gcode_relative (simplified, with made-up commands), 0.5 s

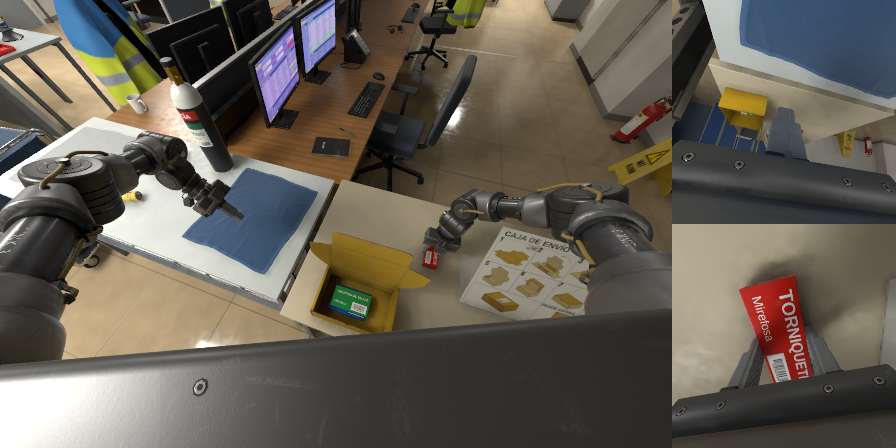R 474 -404 15, 0 0 -100, -42 -91 0, 48. L 570 282 192, -23 -60 -77, 94 -35 0, 0. Base. Head -4 57. Camera 120 -5 812, 54 -4 -84, -8 -100 0

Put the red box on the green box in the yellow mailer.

T1 G91 G1 X-62.6 Y12.7 Z77.5 A2.0 B-0.3 C-6.4 S38.6
